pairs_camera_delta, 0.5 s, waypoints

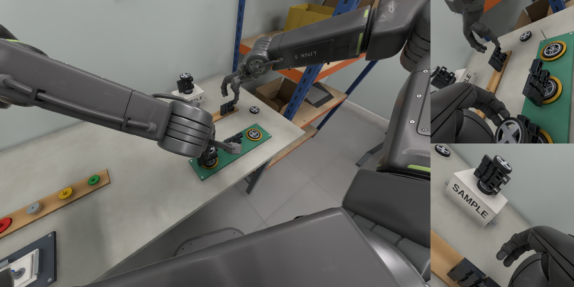R 59 -181 565, 1 61 80, -57 -65 50, 47, tips 12 9 105, 20 69 105, 6 69 105, -8 34 55, -18 33 50. L -20 11 412, 0 61 79, -11 79 -60, 40, tips 12 -12 104, 20 -64 105, 5 -64 105, -8 -33 56, -18 -33 50. Base. Camera 1222, 0 -60 -80

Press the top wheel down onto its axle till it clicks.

R: position x=+0 y=+0 z=+0 grip=+1 thumb thumb_x=+0 thumb_y=+0 thumb_z=+0 ring ring_x=+0 ring_y=+0 ring_z=-1 little little_x=+0 little_y=+0 little_z=-1 | L: position x=+0 y=-3 z=-3 rotation rx=+0.0 ry=-0.4 rz=-0.6 grip=-16 thumb thumb_x=+1 thumb_y=-10 thumb_z=-1 index index_x=-1 index_y=+4 index_z=-1 middle middle_x=+0 middle_y=+5 middle_z=-1 ring ring_x=+0 ring_y=+0 ring_z=-3 little little_x=+0 little_y=+0 little_z=-2 | base forward=+1 left=+0 turn_left=-0.1
